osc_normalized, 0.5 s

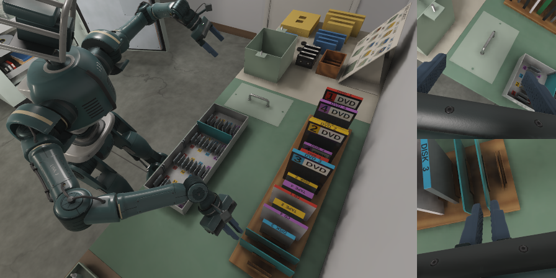R 687 -325 113, 61 -22 -76, -35 -94 0, 13. L 484 380 294, 70 0 -71, -1 -100 0, 110. Base. Camera 708 -553 892, -20 58 -79, 97 23 -7

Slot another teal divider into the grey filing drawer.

[0.189, -0.070, -0.240, 0.000, 0.000, 0.000, 0.77, 0.000, 0.000, 0.000, 0.000, 0.000, 0.000, -1.00, 0.000, 0.000, 0.000]
